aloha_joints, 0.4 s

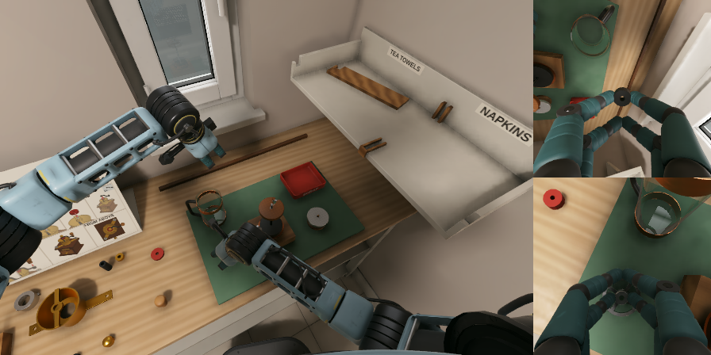R joints 6 0 -45 85 2 -63 95, 409 60 56, 33 29 -90, 66 -75 0, 0, tips 19 -6 130, 19 7 130, -19 15 131, -19 -16 131. L joints 64 25 -69 88 -130 78 88, 586 62 278, 40 -13 -91, 80 53 28, 15, tips 18 15 131, 19 -15 131, -19 -6 128, -19 6 128. Torso joints 889. Base. Camera 126 -11 760, 59 -10 -80, -16 -99 0
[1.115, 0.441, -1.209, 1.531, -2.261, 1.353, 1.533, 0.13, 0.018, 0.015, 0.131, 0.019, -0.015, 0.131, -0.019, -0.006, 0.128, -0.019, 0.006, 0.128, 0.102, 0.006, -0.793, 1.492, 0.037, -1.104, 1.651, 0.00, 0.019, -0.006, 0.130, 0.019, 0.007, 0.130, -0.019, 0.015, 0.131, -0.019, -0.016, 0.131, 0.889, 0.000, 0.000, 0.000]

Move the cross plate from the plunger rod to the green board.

[1.115, 0.442, -1.209, 1.533, -2.261, 1.353, 1.533, 0.00, 0.018, 0.004, 0.126, 0.018, 0.005, 0.122, -0.019, 0.003, 0.124, -0.019, -0.002, 0.124, 0.103, -0.004, -0.789, 1.415, 0.034, -1.036, 1.649, 0.00, 0.019, -0.003, 0.129, 0.019, 0.004, 0.128, -0.019, 0.009, 0.129, -0.019, -0.012, 0.129, 0.889, 0.000, 0.000, 0.000]
